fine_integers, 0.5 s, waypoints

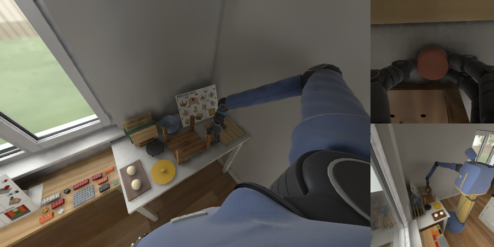R 623 -488 30, 0 11 -99, -100 -4 -1, 49, tips 0 -37 176, 15 35 178, -15 35 178. Base. Head -23 47. Camera 129 -41 910, 62 -26 -74, -40 -92 0
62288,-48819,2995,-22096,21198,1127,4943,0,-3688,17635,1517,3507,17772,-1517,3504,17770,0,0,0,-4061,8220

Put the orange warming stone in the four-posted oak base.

62329,-48836,6761,-22092,21194,1128,3341,0,-471,16490,1517,895,17060,-1517,990,17054,0,-1,0,-4033,8204
